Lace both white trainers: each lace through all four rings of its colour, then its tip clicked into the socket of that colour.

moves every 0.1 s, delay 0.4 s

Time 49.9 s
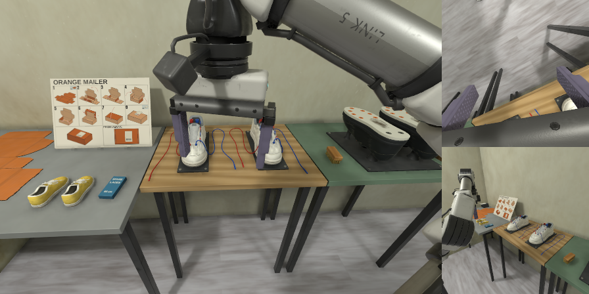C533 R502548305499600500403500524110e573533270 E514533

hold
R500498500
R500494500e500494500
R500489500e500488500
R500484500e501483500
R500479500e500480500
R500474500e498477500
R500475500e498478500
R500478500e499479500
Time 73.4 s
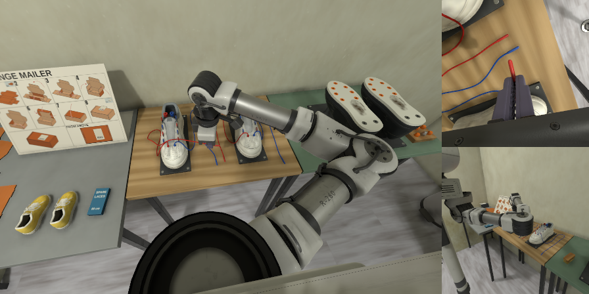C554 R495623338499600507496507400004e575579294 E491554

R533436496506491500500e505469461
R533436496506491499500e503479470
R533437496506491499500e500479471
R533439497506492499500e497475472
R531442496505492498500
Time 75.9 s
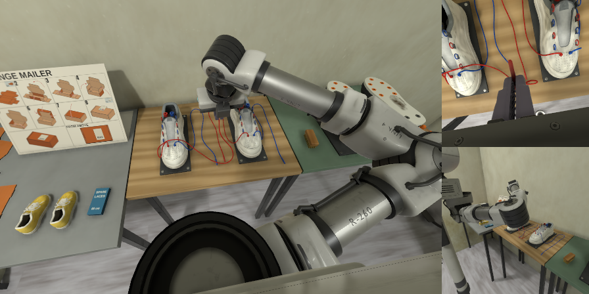C554 R499604347494594535597497526004e579566284 E491554

R453509507503463486500
R456503505502470489500
R462500503501478492500
R469499502501485494500
R482499501501492497500
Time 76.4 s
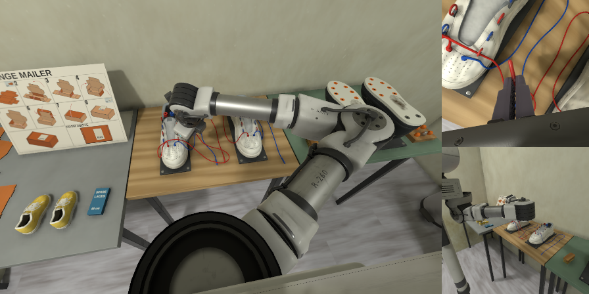C554 R476628353494593537545470584004e565569305 E491554

hold
hold
hold
hold
hold
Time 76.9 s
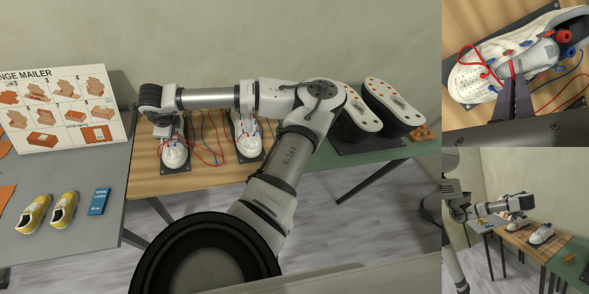C554 R458629355493593537507464593004e550565318 E491554

hold
R501505501500501497500
R501509502500503494500
R500510503499504492500
R499508503499503492500
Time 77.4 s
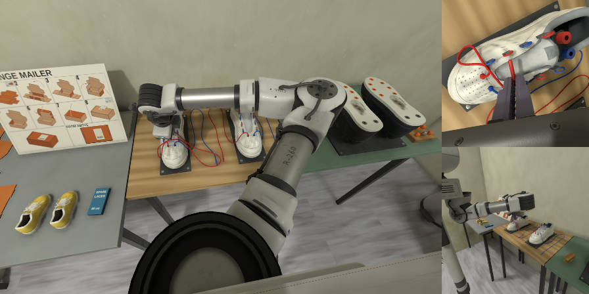C554 R458629355493593537507464593004e550565318 E491554

R498505502500501494500
R497502501501499498500
R493500501501496501500
R490500501500494503500
R488501502500493505500
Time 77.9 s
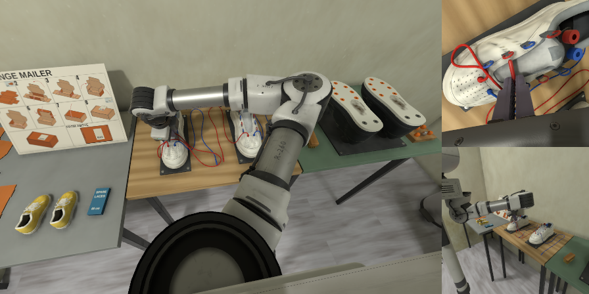C554 R458633356504593536507464593004e544563322 E491554

R488501502500493506500
R492500501500495506500e508511497
R496500500500497504510
R498500500500499502506
R499500500
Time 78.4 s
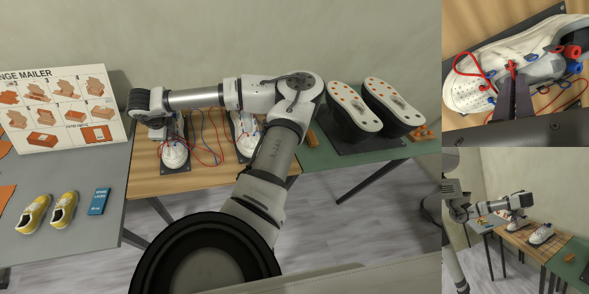C554 R454633357500593537501463593004e542564322 E491554

hold
hold
hold
R500499499
R501494498
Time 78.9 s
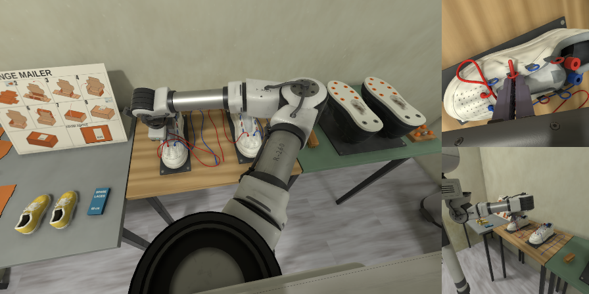C554 R451633357492593537498463593004e544567322 E491554

R501490496500500500503
R498491496
R495495498
hold
R499499500
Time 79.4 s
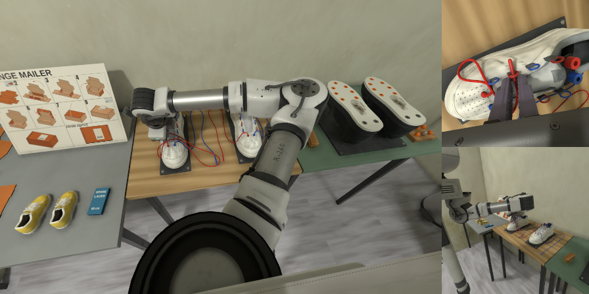C554 R452632356492593537498463593010e545567321 E491554

hold
hold
hold
hold
R489500499501500490500
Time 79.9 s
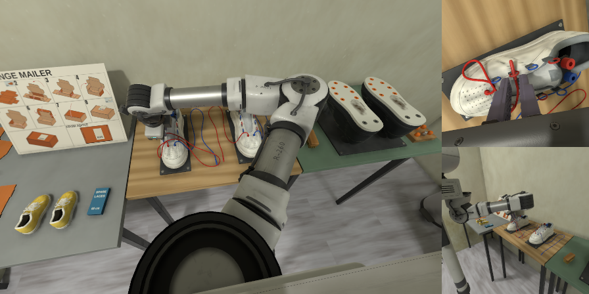C554 R451630355492593537498463593013e544565322 E491554

R479501499501501481500
R480506501502502480500
R490512504502504485500
R499512505501503492500
R502510504
R502506502
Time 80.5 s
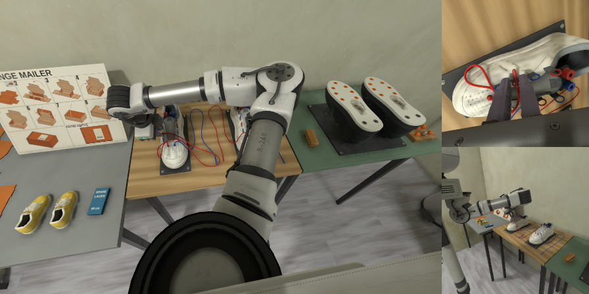C554 R445630355508592538493463593013e533561327 E491554

R501502501500500500487
hold
hold
hold
hold
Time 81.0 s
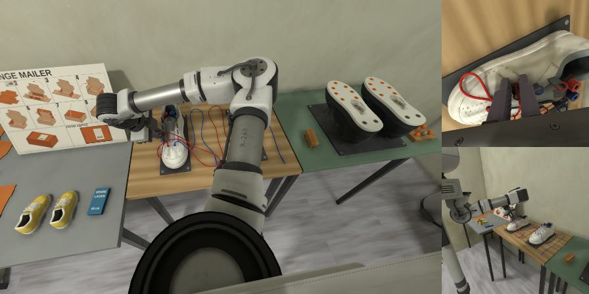C554 R445635357519590538492463592013e521561330 E491554

hold
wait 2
R490498497498494508500
R480497493495487515500
R474500483491484513500
R473505472487484507500
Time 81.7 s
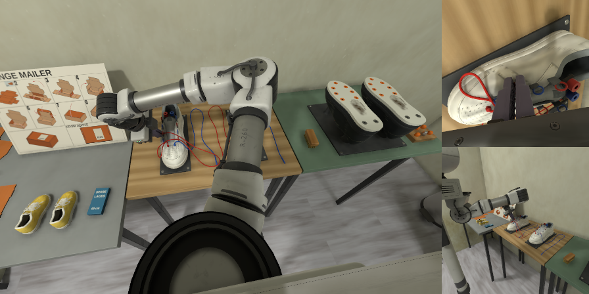C554 R445635357520590538492463592004e521561330 E491554

R478512461486487501500
R487517454486491498500
R497522451487495497500
R503524452489499498500
R505525454490500498500
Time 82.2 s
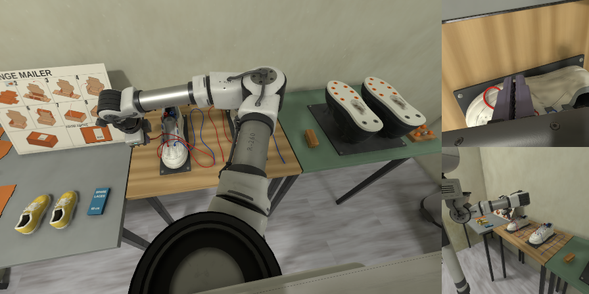C554 R434636348496597526476474594004e526566330 E491554

R504524460490500498500e498521502
R498521485493500499500
R494518511
R494516519499500500500
R496514514500500500514
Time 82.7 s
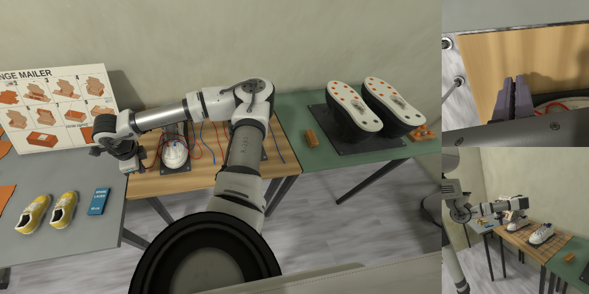C554 R433648323499600505469495595004e522573331 E491554

R498508507
hold
hold
R501502498
R504498499
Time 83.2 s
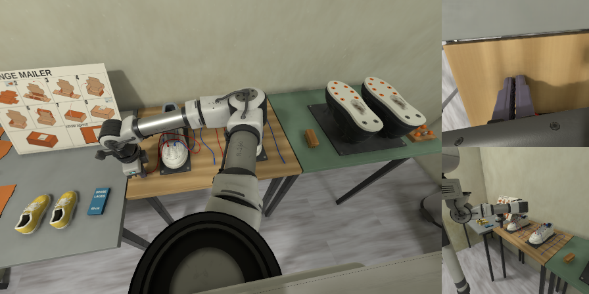C554 R431656326500600500469500595004e519580332 E491554

R509494501
R514493507
R517496510
R512499507
hold
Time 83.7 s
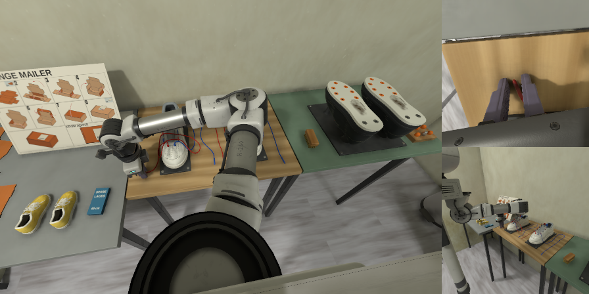C554 R432655327500600500469500595018e520580332 E491554

hold
hold
R500507500500489500500
R500512500500479500482
R500509500500484500500
hold
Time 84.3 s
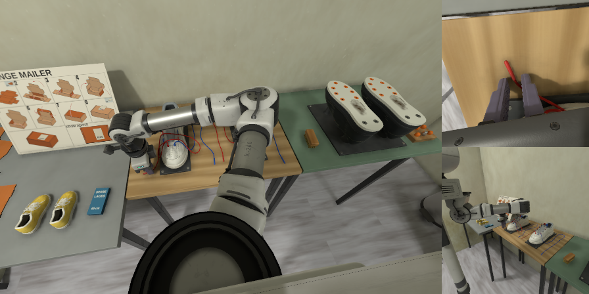C554 R437654330500600500469500595018e526578330 E491554

R501506500500499499500
hold
hold
hold
hold
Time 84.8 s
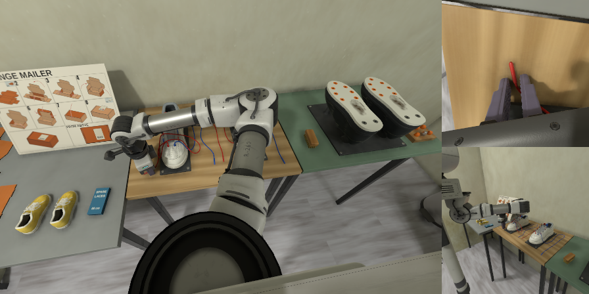C553 R437656329500600499451501587008e525579331 E491554

R495488502
R490469501501501501500
R484451497500503504500
R479441494500506507500e496481500
R475437494501508510500
R473437494501509512500
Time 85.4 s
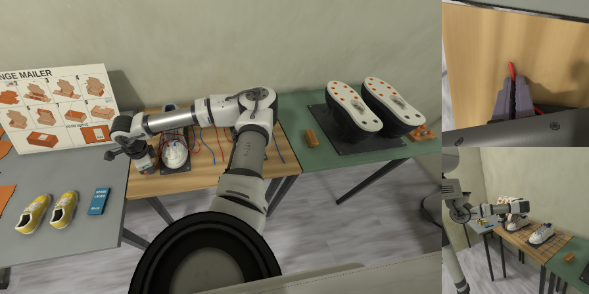C554 R436654330500600500450500587004e525578331 E491554

R473435493501510513500
R472435493502510514500
R472436493503509514500
R472436494503508515500
R472435494503508515500
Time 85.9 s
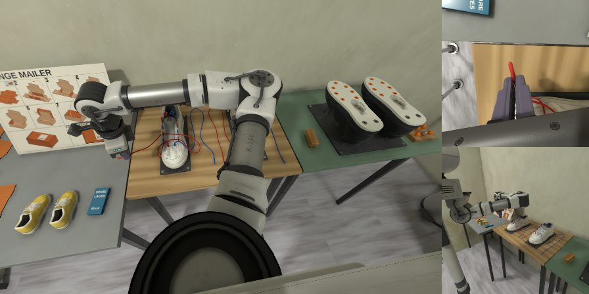C554 R425624328486599503461492592004e523566330 E491554

R472435494504508515500
R473437493504507515500e489479496
R474440494504506515500e489481496
R480453496504505512500e491484496
R486468497503503509500
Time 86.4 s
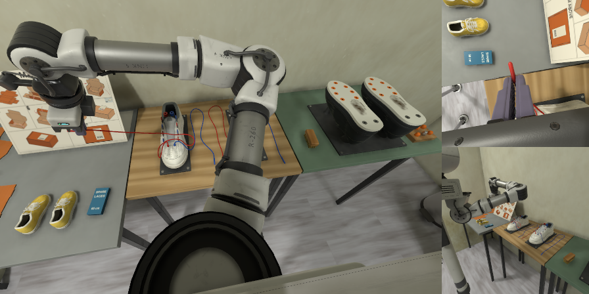C554 R411589324463592512480480596004e520554329 E491554

R491480498502502506500
R495489500501503504500
R502503504501510502500
R509518509500519501500e502502501
R516535516497533502500e500507503
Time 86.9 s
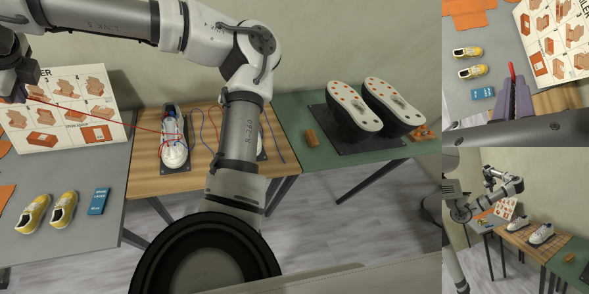C554 R399562322445580522496471596004e515544327 E491554

R521549521495545504500e494512506
R525556524493551505500e490516508
R527557524491553507500e488516508
R527558525488553509500e492512505
R527558525487552512500e497516505
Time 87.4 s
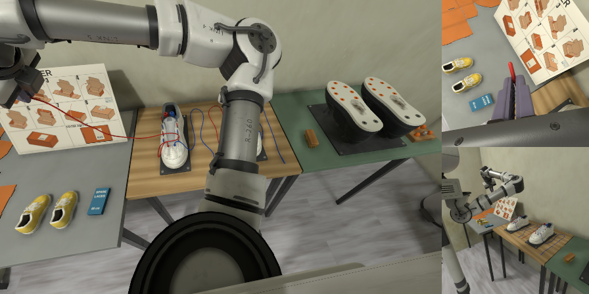C554 R401567325450578537525472593004e515544327 E491554

R528558525485551515500
R528557525485550517500
R529556525485549520500
R531551524487548522500
R537536523490546522500
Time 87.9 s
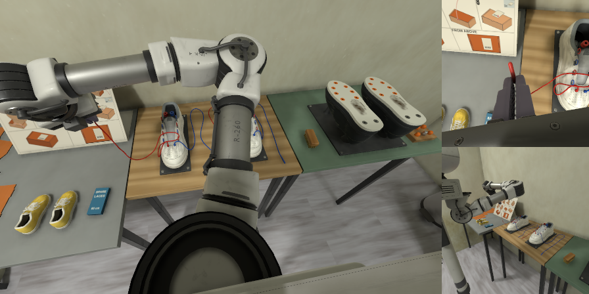C554 R415598338485583553593494535004e511552330 E491554

R543520523494543520500
R543509520497536516500
R540504517498529511500
R535502515499521507500
R528501512500514505500
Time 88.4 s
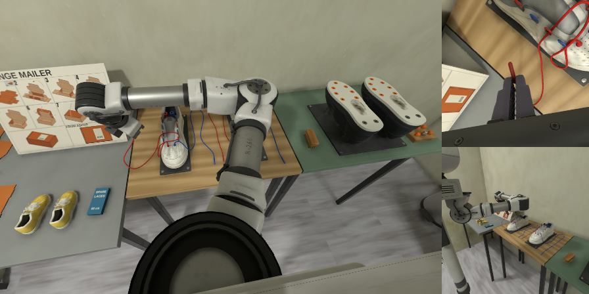C554 R432624351494592538581526447004e525575330 E491554

R516500506500507502500
R506499502
R500500501500501500500
R500500500
hold
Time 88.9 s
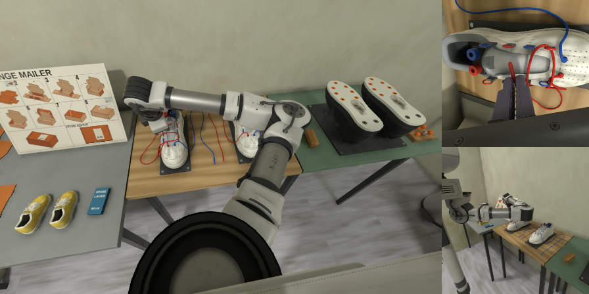C554 R452627360494593537539537416004e543583323 E491554

R500500500500499500500
R499503502499498503500
R498506503497497506500
R499508503496497508500
R500507504496497508500
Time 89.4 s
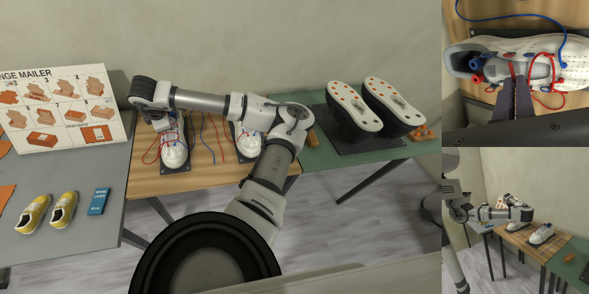C554 R453627360494593537537537415004e544584322 E491554

R501505503498499506500
R502502503500501502500
R506501503501504499500
R509500504501506497500
R510500505502507496500
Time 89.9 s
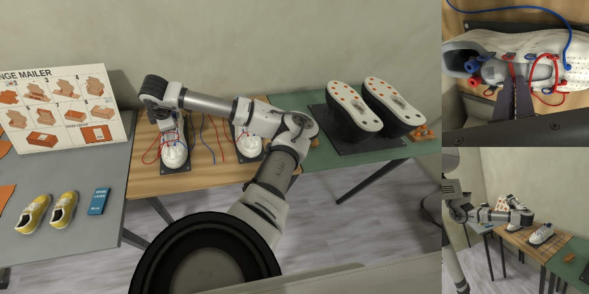C554 R453630362483593532537536415004e548589319 E491554

R508500505503507494500
R505500503502505494500
R503500501501502496510
R502500500501501498506
hold
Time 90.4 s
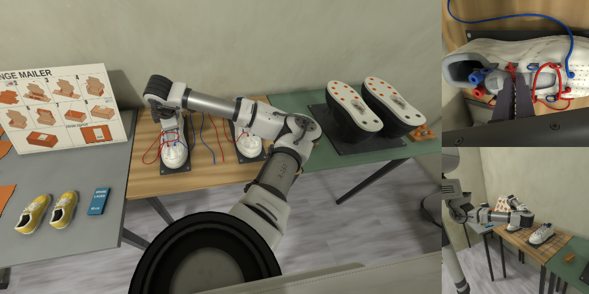C554 R456630364487593535531537413004e549589318 E491554

R500500500500500500500
hold
hold
R500499500
R499494497
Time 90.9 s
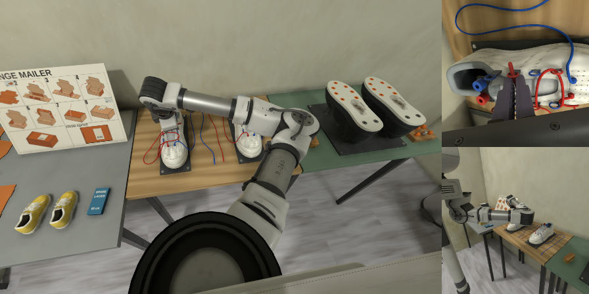C554 R458630365495593538529537412008e547586320 E491554

R500490495
R503491497500500500503
R505495500
R504498501
hold
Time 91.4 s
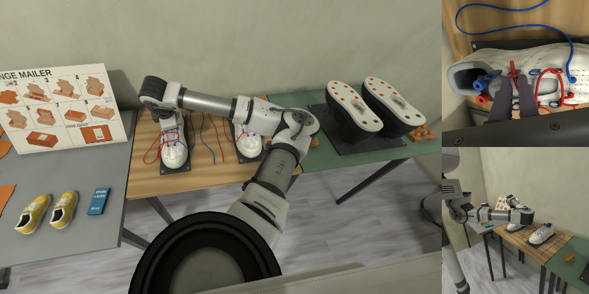C554 R458629364494593537529537412010e547586320 E491554

hold
hold
R500500500
hold
hold
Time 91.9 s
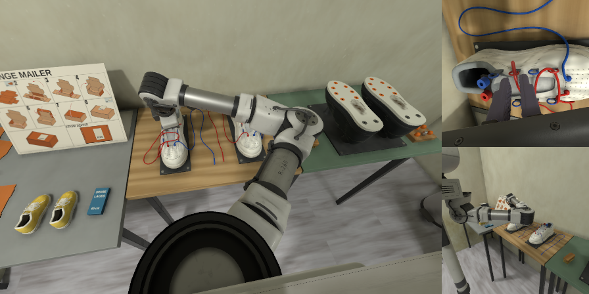C554 R459627364494593537529537412013e548585319 E491554

R511501503497500509500
R520503506494499518500
R517508508494498519500
R507513507496497515500
R499514505498497508500
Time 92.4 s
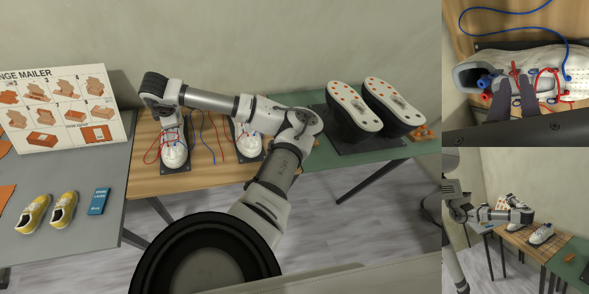C554 R459627364495593537529537412013e549585319 E491554

R497510503
R497505501
R499502500500500500487
R500500500
hold
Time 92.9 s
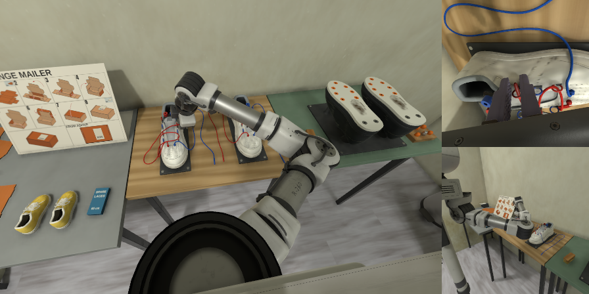C554 R465631367469590529523537410013e560598307 E491554

hold
hold
hold
hold
hold
